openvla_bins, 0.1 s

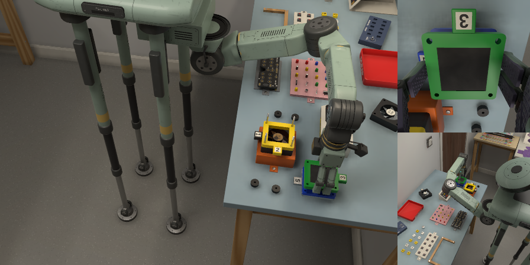R 336 115 1171, 1 64 77, -17 76 -63, 89. Base. Camera 1025, 0 -64 -77

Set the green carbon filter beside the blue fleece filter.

128 131 131 128 128 128 173 128 128 128
